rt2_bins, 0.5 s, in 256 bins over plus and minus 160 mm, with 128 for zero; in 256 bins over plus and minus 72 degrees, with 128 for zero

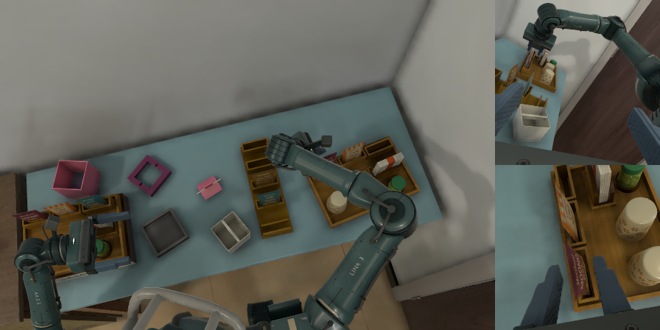R 483 -420 135, 5 -61 -79, -99 -14 4, 33. L 356 103 289, -3 -100 -7, -95 1 32, 110. Base. Camera 89 -195 1236, 36 -1 -93, -23 -97 -7

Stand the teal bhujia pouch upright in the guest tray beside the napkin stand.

0 99 215 134 137 126 120 178 128 128 128 128 128 128 0 128 128 128
